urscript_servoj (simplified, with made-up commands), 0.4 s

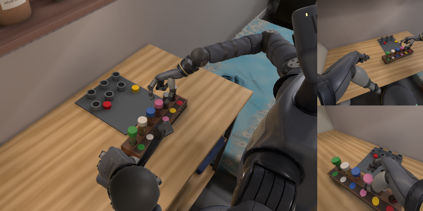R joints 59 63 -71 119 62 -42 62, 502 -143 140, -6 53 -85, 99 14 1, 43, tips 15 17 124, 24 74 125, 6 76 125, -10 40 66, -22 39 60. L joints 2 73 44 132 110 -92 50, 334 286 363, -12 -50 -86, -99 10 8, 96, tips 15 12 123, 21 -106 124, 4 -106 125, -13 -107 122, -28 -104 102. Torso joints 689. Base. Camera 145 569 907, 32 -63 -71, -87 -50 5
right: servoj([1.0228, 1.1079, -1.2371, 2.0814, 1.0738, -0.7264, 1.0869])
right: rq_move(140)
right: set_thumb([0.015, 0.017, 0.124])
right: set_index([0.024, 0.074, 0.125])
right: set_middle([0.006, 0.076, 0.125])
right: set_ring([-0.010, 0.040, 0.066])
right: set_little([-0.022, 0.039, 0.060])
left: servoj([0.0382, 1.2809, 0.7616, 2.3112, 1.9133, -1.6001, 0.8709])
left: rq_move(0)
left: set_thumb([0.015, 0.012, 0.123])
left: set_index([0.021, -0.106, 0.124])
left: set_middle([0.004, -0.106, 0.125])
left: set_ring([-0.013, -0.107, 0.122])
left: set_little([-0.028, -0.104, 0.102])
set_torso([0.689])
set_base([0.000, 0.000, 0.0000])

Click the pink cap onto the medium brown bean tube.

right: servoj([0.9875, 1.0968, -1.2476, 2.0629, 1.0324, -0.6970, 1.0938])
right: rq_move(176)
right: set_thumb([0.015, 0.023, 0.124])
right: set_index([0.024, 0.066, 0.125])
right: set_middle([0.006, 0.068, 0.125])
right: set_ring([-0.010, 0.040, 0.065])
left: servoj([0.0368, 1.2781, 0.7610, 2.3115, 1.9115, -1.6004, 0.8693])
set_base([0.000, 0.000, -0.0002])
